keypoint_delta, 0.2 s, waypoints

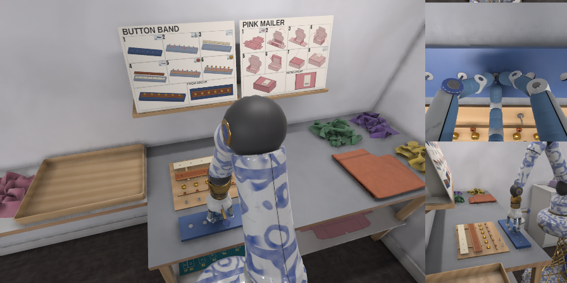R 23 726 392, 1 100 -1, -96 1 27, 11, tips 0 -13 146, 12 6 147, -11 6 146. Base. Head -15 41. Camera 768, 0 66 75, 100 0 0

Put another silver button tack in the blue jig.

R487486515504500499496500501t500499501i500500500m499501501 B500500500
